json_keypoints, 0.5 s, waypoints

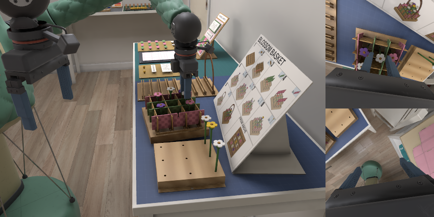R 645 -362 266, 0 0 -100, 0 -100 0, 110. L 830 55 120, 0 0 -100, 45 -89 0, 36. Camera 985 -756 516, -24 84 -48, 96 26 -3
{"right": {"points": [645.6, -362.5, 386.2, 645.3, -297.2, 266.3, 645.4, -427.2, 266.0]}, "left": {"points": [830.1, 54.8, 240.2, 842.9, 30.2, 120.1, 817.6, 80.3, 120.3]}}

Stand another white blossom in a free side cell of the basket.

{"right": {"points": [645.1, -362.3, 386.6, 644.8, -297.0, 266.8, 644.9, -427.0, 266.5]}, "left": {"points": [849.0, 25.0, 280.1, 861.7, -1.2, 160.1, 836.4, 52.1, 160.2]}}
